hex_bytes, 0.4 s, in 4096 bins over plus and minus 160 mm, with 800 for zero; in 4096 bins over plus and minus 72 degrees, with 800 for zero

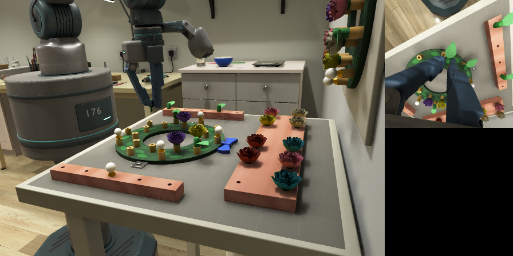R -100 156 694, 0 100 0, 89 0 45, 10. Camera 1024, -2 31 95, 100 5 0

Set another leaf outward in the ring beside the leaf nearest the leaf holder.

7CE7A986D7F880579BEAC
